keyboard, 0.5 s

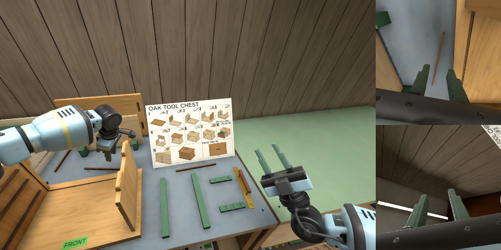R 229 310 304, -42 -62 66, -72 67 17, 38. L -335 484 443, -25 97 2, -6 1 -100, 33. Base. Head 2 36. Camera 589, 0 59 81, 100 0 0

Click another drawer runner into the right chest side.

L> a7 f24 s1
